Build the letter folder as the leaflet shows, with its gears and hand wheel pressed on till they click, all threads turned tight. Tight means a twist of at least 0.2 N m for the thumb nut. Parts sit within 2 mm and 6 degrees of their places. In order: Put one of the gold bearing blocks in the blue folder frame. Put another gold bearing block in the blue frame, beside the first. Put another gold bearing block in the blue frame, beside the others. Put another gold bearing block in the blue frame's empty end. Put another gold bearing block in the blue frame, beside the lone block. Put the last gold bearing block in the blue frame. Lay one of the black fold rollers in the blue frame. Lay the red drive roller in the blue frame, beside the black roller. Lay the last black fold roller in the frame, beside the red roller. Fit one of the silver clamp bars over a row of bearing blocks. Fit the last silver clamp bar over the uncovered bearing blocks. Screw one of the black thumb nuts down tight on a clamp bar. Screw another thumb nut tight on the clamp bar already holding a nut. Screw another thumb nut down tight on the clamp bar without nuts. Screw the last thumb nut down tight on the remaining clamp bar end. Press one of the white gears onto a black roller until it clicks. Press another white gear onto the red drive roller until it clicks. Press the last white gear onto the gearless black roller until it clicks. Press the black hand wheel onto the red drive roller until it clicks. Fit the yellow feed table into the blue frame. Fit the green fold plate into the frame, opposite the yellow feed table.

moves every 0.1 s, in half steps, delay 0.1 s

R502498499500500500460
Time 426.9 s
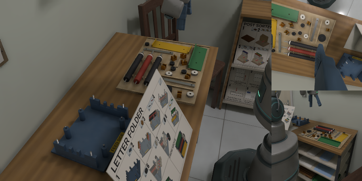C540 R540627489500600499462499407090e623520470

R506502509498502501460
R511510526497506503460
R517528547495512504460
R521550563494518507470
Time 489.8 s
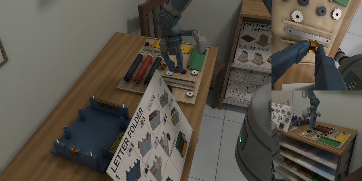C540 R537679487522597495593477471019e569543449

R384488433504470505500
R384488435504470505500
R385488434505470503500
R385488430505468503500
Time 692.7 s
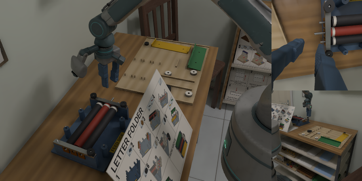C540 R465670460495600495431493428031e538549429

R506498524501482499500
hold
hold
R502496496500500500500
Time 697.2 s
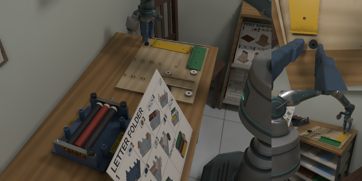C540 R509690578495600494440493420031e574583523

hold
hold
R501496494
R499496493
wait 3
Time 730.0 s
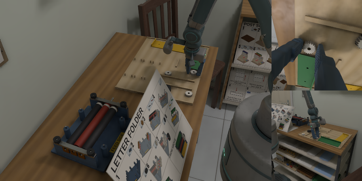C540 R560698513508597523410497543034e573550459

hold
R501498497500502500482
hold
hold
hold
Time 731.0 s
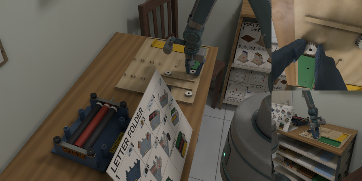C540 R560697513508597523410497544028e573548457

R478440482491492509500
R458448469483488515500
R441466460475482521500
R429482455470480525500
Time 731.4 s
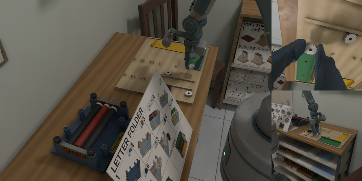C540 R554686509500599516408494539028e576542452

R421488453467478529500
R406488440461472537500
R390486429454468544500
R380482422453466550500
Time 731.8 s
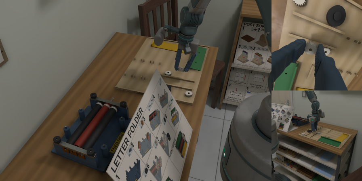C540 R540684500482598494405484528028e575544453

R378480423453468553500
R380478423455470555500
R382478423455472558500
R382476422457474560500
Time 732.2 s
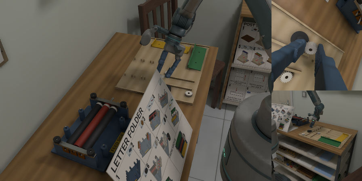C540 R512680484454577455412455514028e567557462

R384476423459476561500
R385476425459480562500
R390480427462482560500
R407492435466484552500
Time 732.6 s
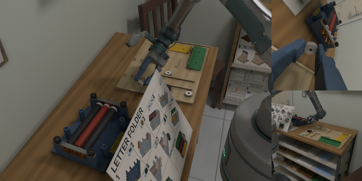C540 R489675469439538430434427517028e556576467

R427504445473488541500
R453518459482492527500
R473522471492496514500
R489516484497498505500
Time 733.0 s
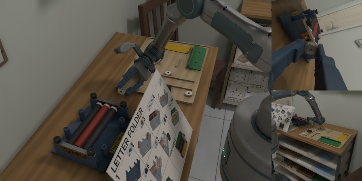C540 R476676461439513422451416524028e548590467

hold
hold
R502498497
hold
R503502488500502500500
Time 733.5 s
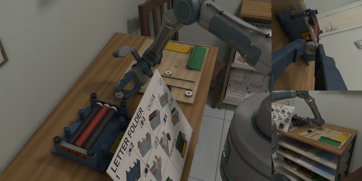C540 R474679459440510421453415525028e546594466

R503508473
R504512462
R501510462
R498504470
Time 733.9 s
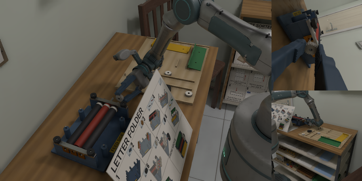C540 R475681454439510422453415526028e545593465

R495500478
R495498482
R497498483
R495498482
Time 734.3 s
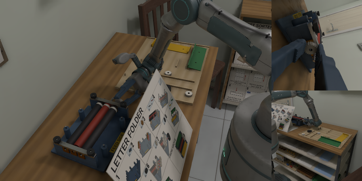C540 R474681451439510422453415525028e544592464

hold
hold
R500498496496498502500
R506498506
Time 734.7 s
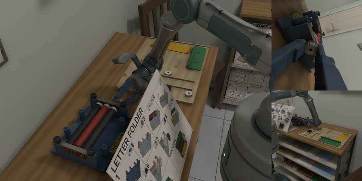C540 R474682450439511422453415525028e543593464

R510498514496498502500
hold
R499498497
R495496489
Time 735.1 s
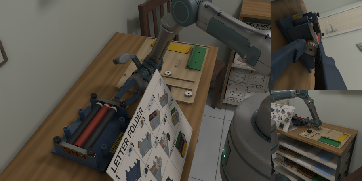C540 R475682452440508421454415526028e544595465

R495496487
R496496488
R498498492
hold
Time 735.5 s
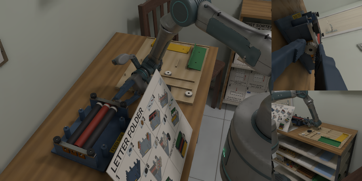C540 R474682450440508421454415527028e543594464

hold
hold
R497496486
R493496478
R494498481
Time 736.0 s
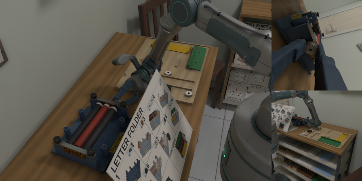C540 R473682449439508421454415527028e542593463

hold
R501498496
R503496502
R505496506
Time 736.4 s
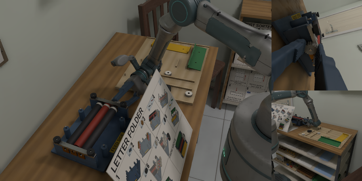C540 R473682448440508421454415526028e542594463

R508496510
R506498509
hold
hold
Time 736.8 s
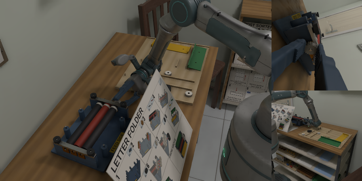C540 R473682449440508421454415527028e543594464

R502498497
R498498492
hold
hold
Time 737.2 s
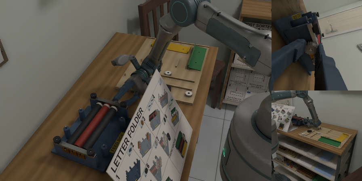C540 R473682449440508421454415527028e543594464

hold
R501496496500500500511
hold
hold
R501498496
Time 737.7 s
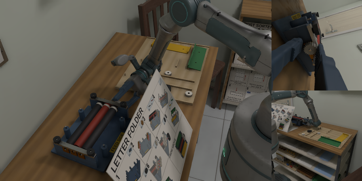C540 R473682448440508421454415527039e542594463

hold
R499498497
R500496500
R504496508
R511494520
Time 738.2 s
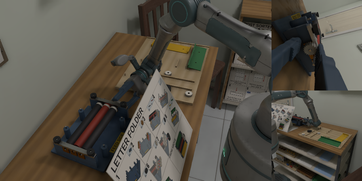C540 R473682448440508421454415527039e542594463

R517496531
R518496534
R513496523
hold
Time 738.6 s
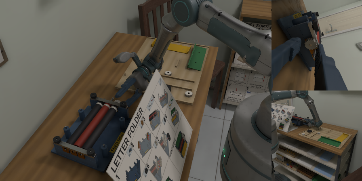C540 R476681455440508421454415527039e546595466

R501498498
hold
hold
R508478498508498503496
R522462500517496507500
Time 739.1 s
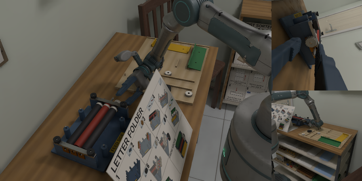C540 R476681455440508421454415526039e546594466

R551458503536488518500
R582472508555482526500
R602486511568476531500
R610498513575474534500
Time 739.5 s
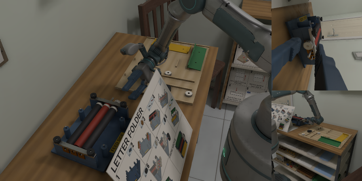C540 R485675457443520421463407503039e551582466

R615506512578468534500
R617506514579466534500
R621504516577460532500
R624504518575456529500
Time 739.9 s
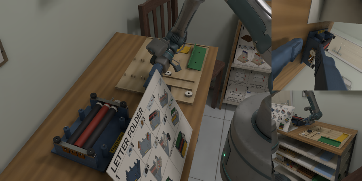C540 R507676460448548429489414450035e564562464

R627504519572450523500
R628504518569448520500
R623508517567446516500
R614516516565446515500
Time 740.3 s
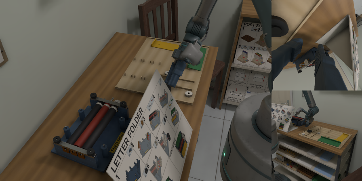C540 R532677464456572445524451416035e577547458

R590530513556450510500
R565542511546456506500
R536548506533466501500
R519542503523476499500
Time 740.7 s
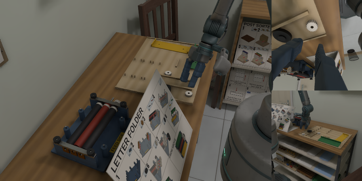C540 R552684467465587466558491419035e585541454

R508524498513488499500
hold
hold
hold
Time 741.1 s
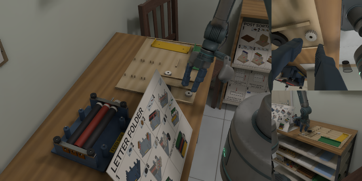C540 R553689468468590470564497423035e584542455

hold
R496502499
R492506501
R492518501
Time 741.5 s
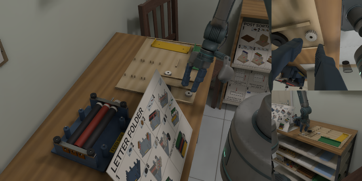C540 R552689468468590470564497423035e583542455

R496530499
R500536497
R502532497500502500500
R502520497
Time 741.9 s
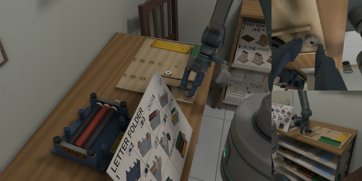C540 R552695468468590470564497423035e582546459

hold
hold
R500498497500500500481
hold
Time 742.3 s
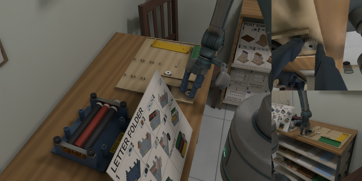C540 R552697468468590470563496422033e581549461

hold
hold
R502494497
R501476498
R498456499500502500500
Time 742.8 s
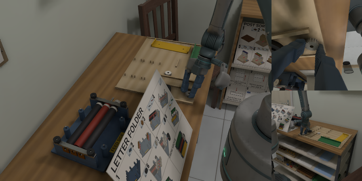C540 R552697468468590470563496422028e581549461

R481440495490512500500
R456438495477524498500
R421450494456542496500
R395468491442556497500
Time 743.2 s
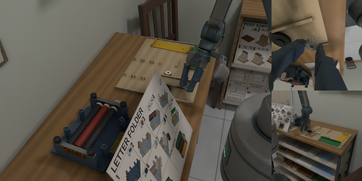C540 R548687468466588466556490418028e582542455

R380480490432564497500
R376480492430566497500
R375478492427562492500
R374478491426558490500
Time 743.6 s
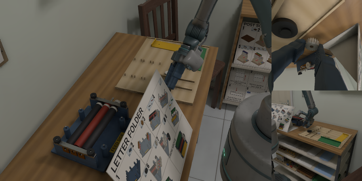C540 R522681466450568446515446417028e571555462

R374480490421552486500
R374480493419548485500
R376480495417544483500
R380480493418540483500
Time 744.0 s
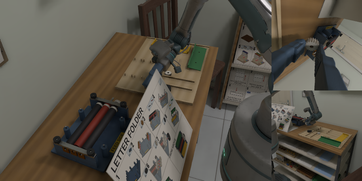C540 R500678465438545436487413452028e563566465

R393490493424534486500
R408502489436528490500
R436518488456520492500
R462526486476512495500
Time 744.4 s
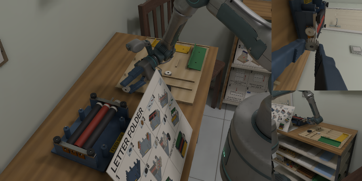C540 R476676464426516435471405510028e550584467

R485518491
hold
hold
R502498496500500500500
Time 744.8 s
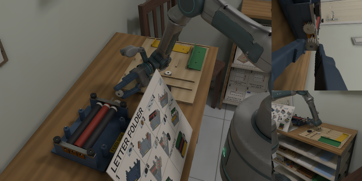C540 R473679462424513436470406517028e549587466

hold
R493504497497500501500
R477516499494502504500
R468518493494502504500
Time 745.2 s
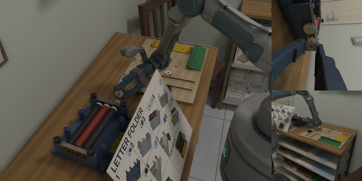C540 R473680462424512436470406518028e549588466

R476512485
R487500479
R494496478
R495496482
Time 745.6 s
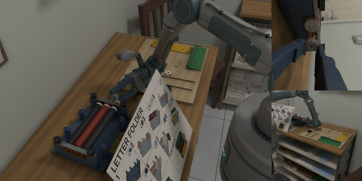C540 R467683460423509437472406521028e545592465

hold
hold
R494498484
R489498476
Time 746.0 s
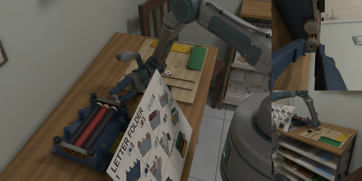C540 R467682459423509437472406520028e545592465

R486498468
R482498462
R483498464
R483498462
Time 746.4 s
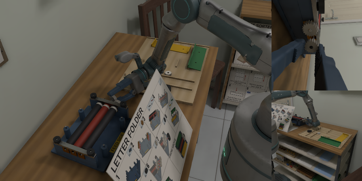C540 R466682457423510437472406520029e543591464

R483498462497498501500
hold
R494498478
R498498484
